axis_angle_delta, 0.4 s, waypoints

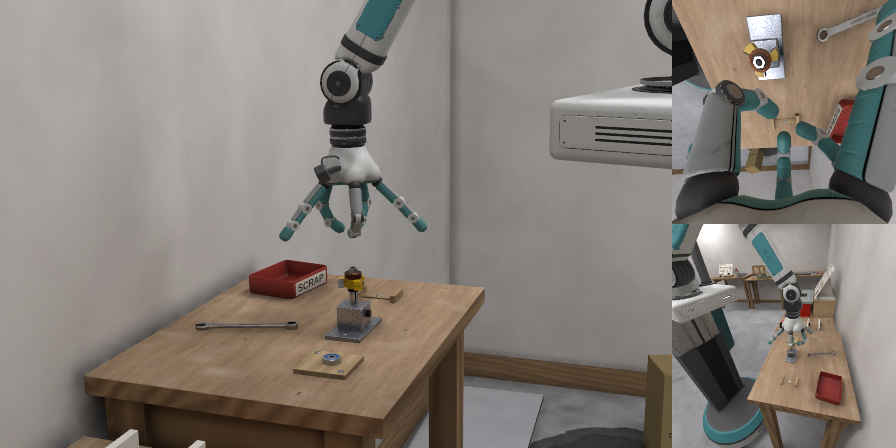R 543 167 147, 0 0 -100, 76 -64 0, 30, tips 0 -23 133, 113 -37 129, 13 18 133, -13 18 133, -113 -37 129. Base. Camera -380 1311 498, 62 -75 -22, -77 -64 -2

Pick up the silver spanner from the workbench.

position: 3.2 6.2 -2.2; rotation: -0.01 0.00 -1.00 25.3; thumb: 0.0 0.0 0.0; index: 0.0 0.0 0.0; middle: 0.0 0.0 0.0; ring: 0.0 0.0 0.0; little: 0.0 0.0 0.0
base: 0.0 0.0 0.0
